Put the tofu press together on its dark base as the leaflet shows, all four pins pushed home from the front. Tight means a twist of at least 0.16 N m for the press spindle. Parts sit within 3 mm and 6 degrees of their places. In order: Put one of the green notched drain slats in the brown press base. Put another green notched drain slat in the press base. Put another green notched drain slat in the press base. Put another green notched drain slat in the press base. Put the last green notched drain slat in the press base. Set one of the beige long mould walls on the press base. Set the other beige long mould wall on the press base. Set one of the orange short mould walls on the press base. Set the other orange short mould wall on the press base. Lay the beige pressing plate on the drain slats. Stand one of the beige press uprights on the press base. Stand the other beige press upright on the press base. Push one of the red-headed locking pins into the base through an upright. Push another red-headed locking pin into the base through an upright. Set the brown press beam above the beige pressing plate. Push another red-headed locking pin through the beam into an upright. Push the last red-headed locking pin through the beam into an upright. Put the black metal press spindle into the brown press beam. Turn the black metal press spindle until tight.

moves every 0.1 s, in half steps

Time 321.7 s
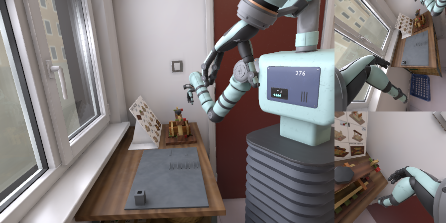C515 R537582599500600500476500597052t512507605i518571606m503572606e565585526 L532515355500600500571500430081t513510603i518411604m503410605e612493315

R539498517500446500500
R539500517500444500500
R539500517500444500500
R539500517500444500500
R539500517500444500500
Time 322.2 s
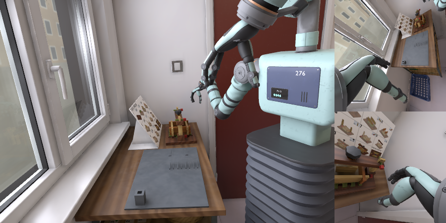C515 R547583605501600500429500571052t512507605i518571606m503572606e576584534 L532515355500600500571500430081t513510603i518411604m503410605e612494315

R539500517498446501500
R539500517498446501500
R538500516500446500500
R538500516501444502500e558468541
R537502514500450500500e564466539
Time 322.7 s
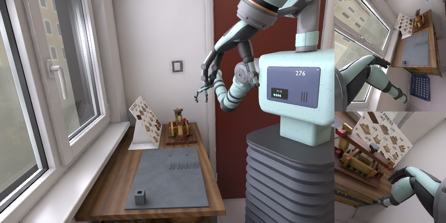C515 R558584609500600500403500524052t512507605i518571606m503572606e588576545 L531515355500600500571500430081t513510603i518411604m503410605e612494315

R533502512500462500500e552470527
R522504508501476502500e536480517
R510500503500490500500
R504498499500498500500
hold
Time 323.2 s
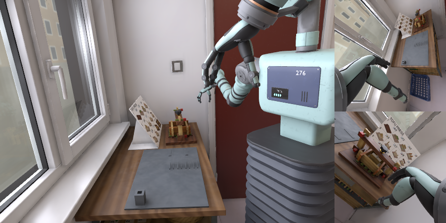C515 R562585612500600500400500504052t512507605i518571606m503572606e596571549 L532515355500600500571500430081t513510603i518411604m503410605e612493315

hold
hold
hold
hold
hold
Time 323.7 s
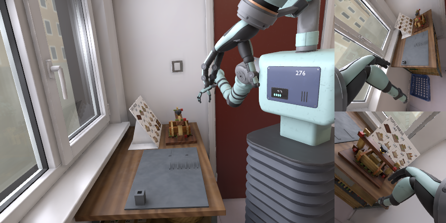C515 R562585612500600500400500504052t512507605i518571606m503572606e596572549 L532515355500600500571500430081t513510603i518411604m503410605e612493315

hold
hold
hold
hold
hold
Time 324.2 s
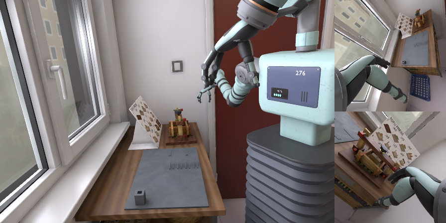C515 R562585612500600500400500504052t512507605i518571606m503572606e596572549 L532515355500600500571500430081t513510603i518411604m503410605e612493315

done
